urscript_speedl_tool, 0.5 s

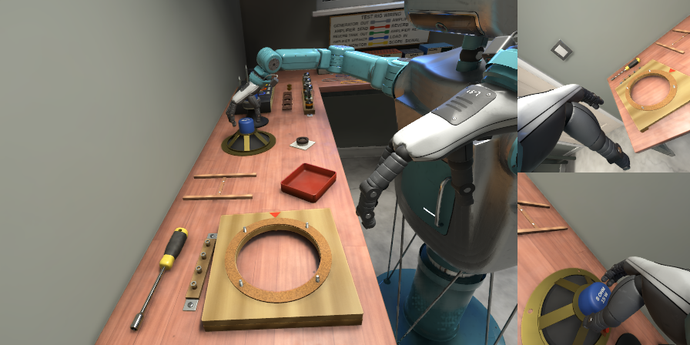R -85 381 971, 0 100 0, -100 0 -10, 72, tips 15 3 124, 21 90 126, 4 90 125. L 160 220 255, 0 100 0, 99 0 10, 96, tips 15 12 123, 21 -106 124, 4 -106 125. Base. Camera 1310, -5 53 85, 100 10 0

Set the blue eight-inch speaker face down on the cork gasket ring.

speedl(in_tool([0.000, 0.000, 0.031, 0.00, 0.00, 0.00]), a=5) # right
rq_move(67) # right
set_thumb([0.000, 0.005, 0.000]) # right
set_index([0.000, -0.002, 0.000]) # right
set_middle([0.000, -0.003, 0.000]) # right
speedl(in_tool([0.000, 0.000, 0.000, 0.00, 0.00, 0.00]), a=5) # left
rq_move(0) # left
set_thumb([0.000, 0.000, 0.000]) # left
set_index([0.000, 0.000, 0.000]) # left
set_middle([0.000, 0.000, 0.000]) # left
set_base([0.000, 0.000, 0.000])
